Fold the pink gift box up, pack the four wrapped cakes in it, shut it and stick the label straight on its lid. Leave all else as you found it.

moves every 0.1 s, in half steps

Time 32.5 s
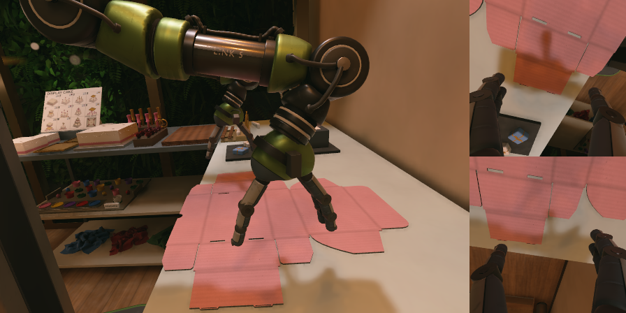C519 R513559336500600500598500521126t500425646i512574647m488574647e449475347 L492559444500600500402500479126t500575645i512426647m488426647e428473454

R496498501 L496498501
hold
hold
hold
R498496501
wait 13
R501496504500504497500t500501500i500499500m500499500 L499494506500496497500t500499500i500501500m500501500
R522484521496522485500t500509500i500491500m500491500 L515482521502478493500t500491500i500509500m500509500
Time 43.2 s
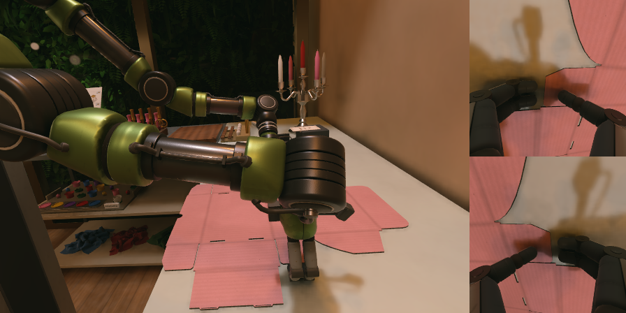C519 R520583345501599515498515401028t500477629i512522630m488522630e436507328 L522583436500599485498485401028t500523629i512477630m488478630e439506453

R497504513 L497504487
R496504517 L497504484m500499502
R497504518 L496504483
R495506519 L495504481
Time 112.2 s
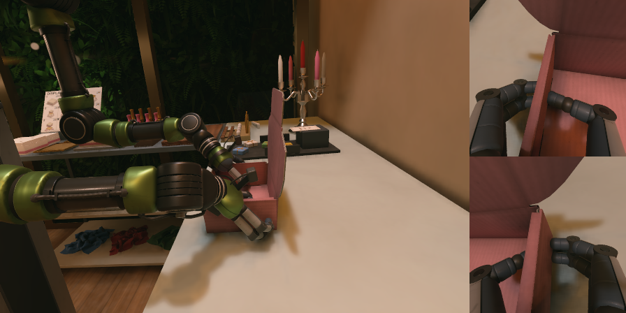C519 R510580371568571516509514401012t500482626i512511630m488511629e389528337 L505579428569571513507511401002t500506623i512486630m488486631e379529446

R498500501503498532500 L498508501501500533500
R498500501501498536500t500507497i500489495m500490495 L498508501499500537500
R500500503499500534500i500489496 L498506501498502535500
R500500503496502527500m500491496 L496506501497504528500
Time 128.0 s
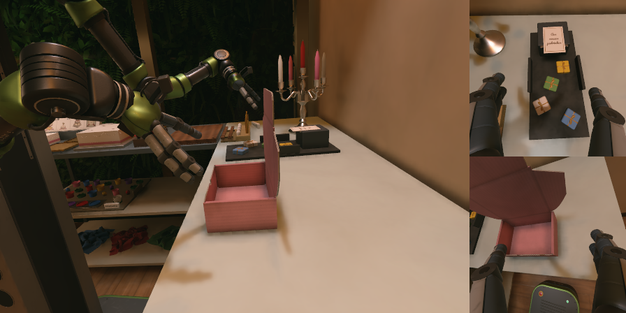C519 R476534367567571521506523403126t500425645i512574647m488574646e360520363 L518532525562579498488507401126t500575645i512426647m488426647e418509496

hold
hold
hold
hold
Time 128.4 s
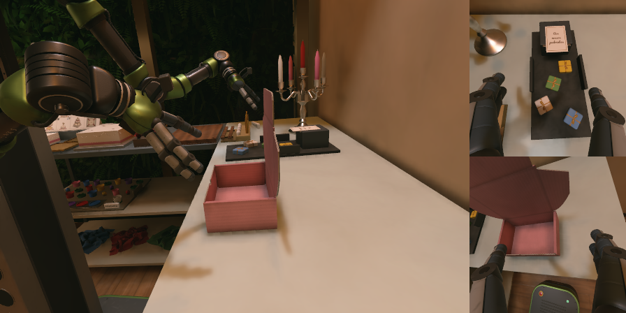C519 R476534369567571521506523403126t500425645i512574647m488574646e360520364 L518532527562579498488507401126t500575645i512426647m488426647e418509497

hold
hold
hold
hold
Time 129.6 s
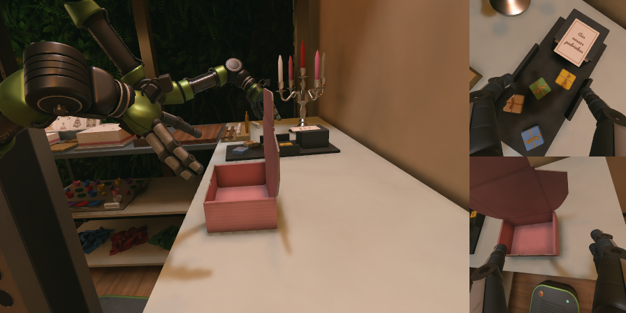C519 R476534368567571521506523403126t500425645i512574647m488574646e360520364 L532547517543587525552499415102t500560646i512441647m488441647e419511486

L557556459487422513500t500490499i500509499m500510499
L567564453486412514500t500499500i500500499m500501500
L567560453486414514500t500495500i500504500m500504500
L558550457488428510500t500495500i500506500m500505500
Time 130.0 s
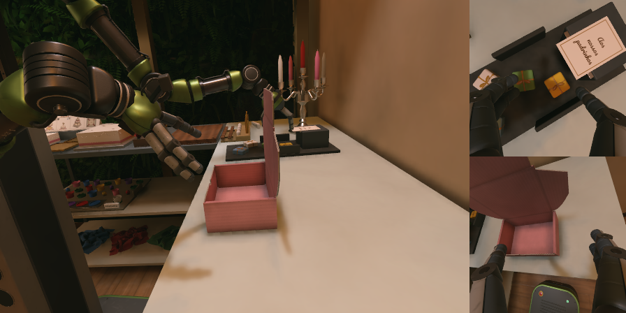C519 R476534368567571521506523403126t500425645i512574647m488574646e360520364 L542557510521592533585499448089t500553646i512446647m488447647e431505482

L534530472494454505500t500494500i500505500m500504500
L514512486i500504500m500503500
L501500494500492500500t500497500i500503500m500503500
L497496500t500495500i500505500m500505500
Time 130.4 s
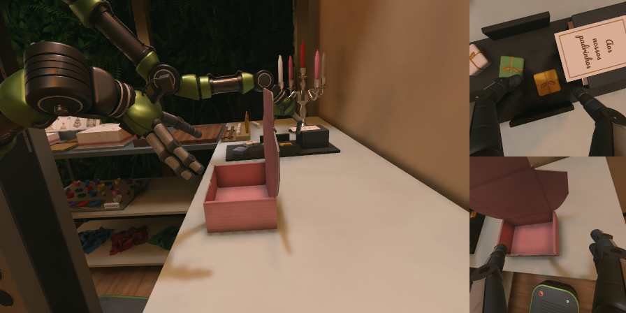C519 R476534368567571521506523403126t500425645i512574647m488574646e359520364 L547561507512593534594500466078t500548646i512452647m488452647e438501480

Li500505500m500505500
Lt500499500i500501500m500501500
Lt500495500i500504500m500504500
L500506500t500498500i500502500m500502500
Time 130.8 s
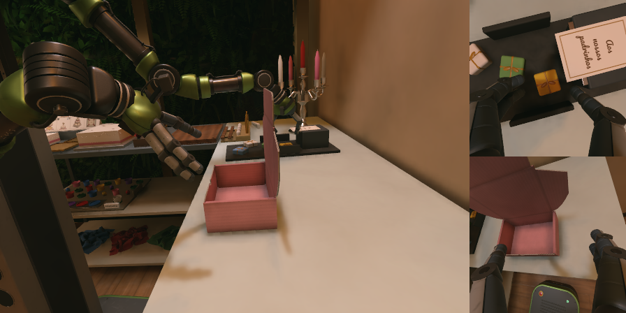C519 R476534368567571521506523403126t500425645i512574647m488574646e359520364 L547561507512593534594500466070t500544646i512456647m488456647e438500480

L499522498500498500500t500494500i500504500m500504500
L499538498500496500500t500501500i500501500m500501500
L499548498t500502500
L497550500
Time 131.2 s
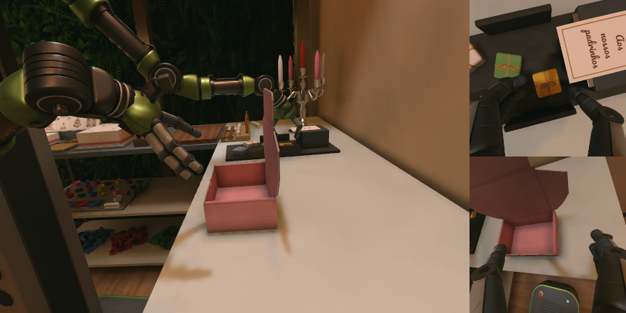C519 R476534368567571521506523403126t500425645i512574647m488574646e359520364 L547567507511593534595500468065t500541646i512459647m488459647e440499480

L497548500
L497542500
L497534500
L497524500
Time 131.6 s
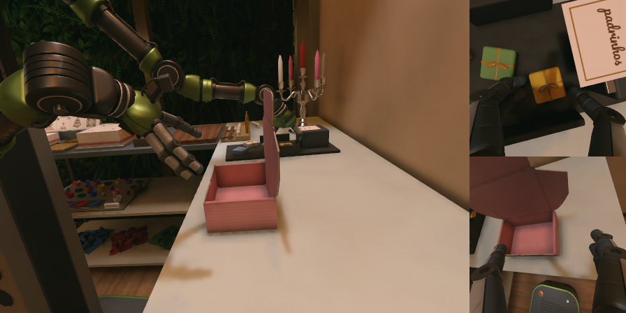C519 R476534368567571521506523403126t500425645i512574647m488574646e359520364 L547575507511593534595501468067t500543646i512459647m488459647e442497480

hold
hold
hold
Lt500495500i500505500m500505500
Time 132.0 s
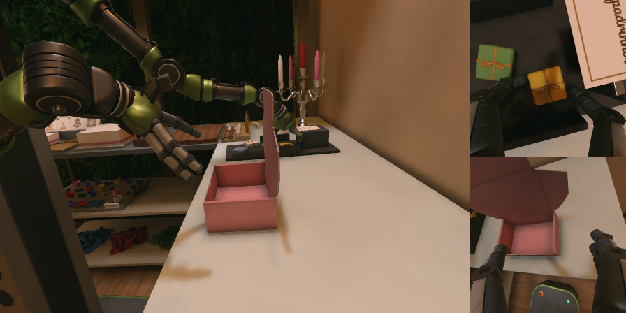C519 R476534368567571521506523403126t500425645i512574647m488574646e359520364 L547576507511593534595501468067t500543646i512459647m488458646e443497481

hold
Lt500495500i500505500
Lt500495500i500505500
Lt500495500i500505500m500505500
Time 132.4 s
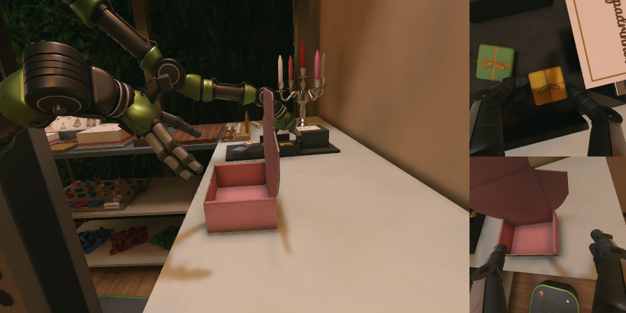C519 R476534368567571521506523403126t500425645i512574647m488574646e359520364 L547576507511593534595501468060t500538646i512463647m488459646e443497481

Lt500499500i500501500m500501500
Lt500497499i500502499m500504500
Lt500495499i500504499m500506500
hold
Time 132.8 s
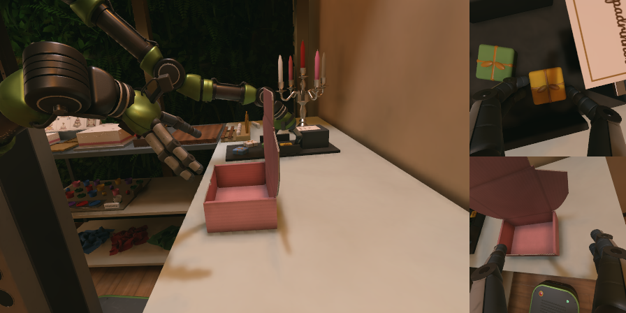C519 R476534368567571521506523403126t500425645i512574647m488574646e360520364 L547576507511593534595501468057t500535645i512464646m488459646e443497481

Li500505500m500507500
Lt500496500i500506500m500508500
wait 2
Lt500496499i500507499
L499498498
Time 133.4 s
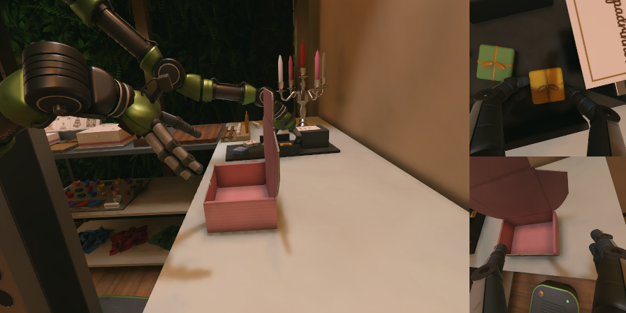C519 R476534368567571521506523403126t500425645i512574647m488574646e360520364 L547576507511593534595501468054t500534645i512465647m488461646e443497481

L499482498
L499462498
L499438498
L495422497t500495500i500508499
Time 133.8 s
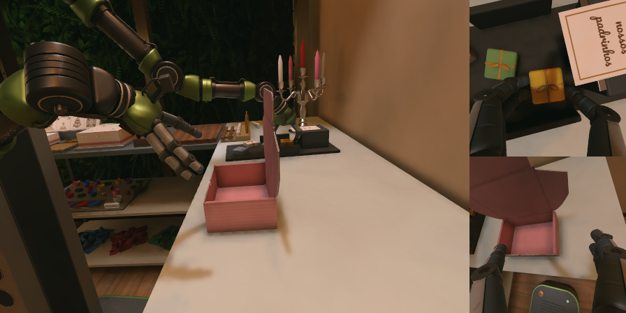C519 R476534368567571521506523403126t500425645i512574647m488574646e359520364 L547570507511593534595500468051t500534645i512465647m488467646e441498480

L482414484500508500500
L464410465500518500500
L433416431500538500500
L403424401500556500500
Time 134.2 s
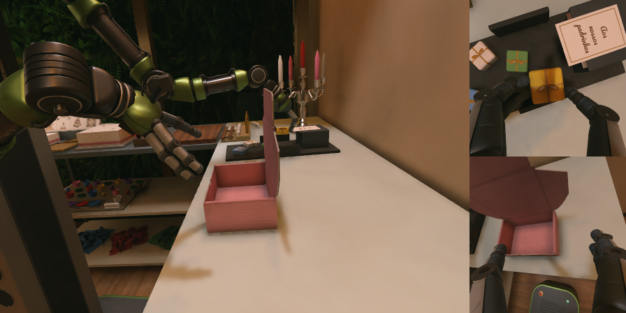C519 R476534368567571521506523403126t500425645i512574647m488574646e359520364 L541556500516593532590500456050t500533646i512465647m488467646e432505478

L384444383500566500500
L374466381500570500500
L366482384498570501500
L361492387498572501500
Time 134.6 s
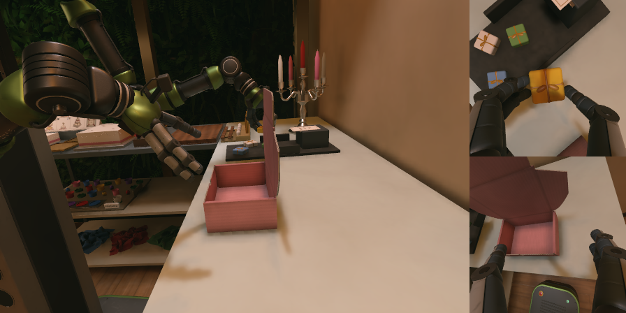C519 R476534368567571521506523403126t500425645i512574647m488574646e359520364 L520549480528593524566500425050t500533646i512465647m488467646e412515474

L356496385498572501500
L358498384498574501500
L372498382498570501500
L391498380498568501500
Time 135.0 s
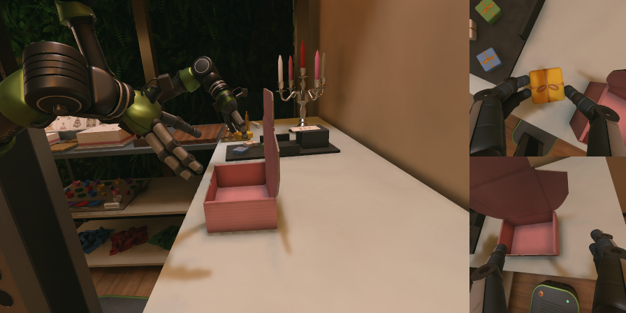C519 R476534368567571521506523403126t500425645i512574647m488574646e360520364 L498549460535593511530500405050t500533646i512465647m488467646e392520471

L424500376498562501500
L457502369498556501500
L491508347498550501500
L515512320500548500500
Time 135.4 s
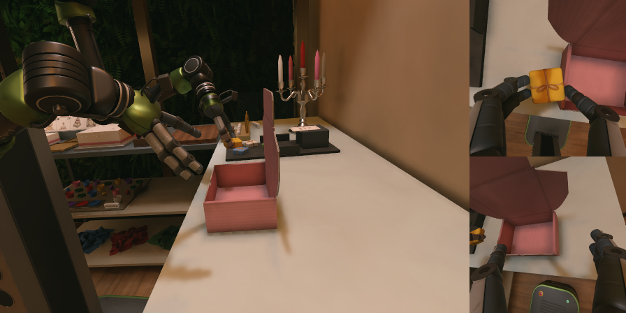C519 R476534368567571521506523403126t500425645i512574647m488574646e360520363 L492549437536593500498500400050t500533646i512465647m488467646e388520470

L529518295500544500500
L535520285498540501500
L533520300498532501500
L529516331498524501500
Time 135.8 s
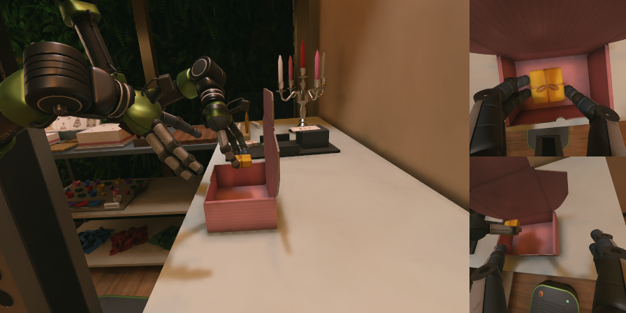C519 R476534368567571521506523403126t500425645i512574647m488574646e360520364 L498553403535593492476501403050t500533646i512465647m488467646e403517461

L516510391497516500500
L507504445
hold
hold
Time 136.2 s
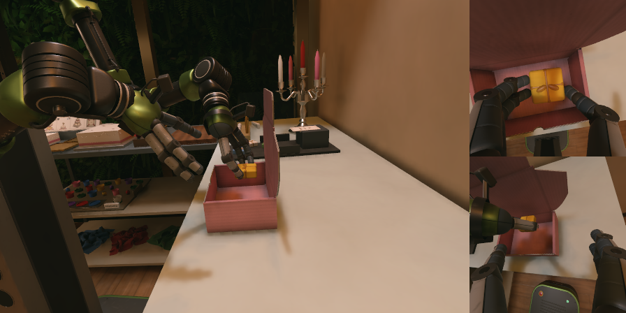C519 R476534368567571521506523403126t500425645i512574647m488574646e359520364 L499554392534593490471500404050t500533646i512465647m488467646e410514456

hold
hold
hold
hold
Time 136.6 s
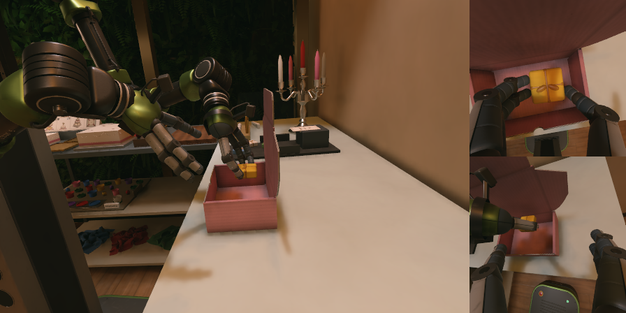C519 R476534368567571521506523403126t500425645i512574647m488574646e360520364 L499554392534593489471500404050t500533646i512465647m488467646e410514456

L500498503
hold
L500498503
hold
hold
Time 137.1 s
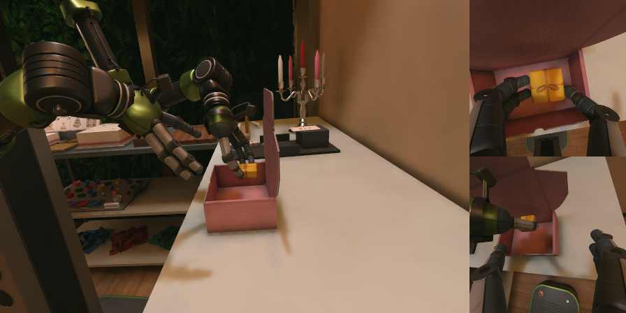C519 R476534368567571521506523403126t500425645i512574647m488574646e360520364 L500554393534593489471500404050t500533646i512465647m488467646e410514456

L501520502
L504542502
L506566501
L507576499
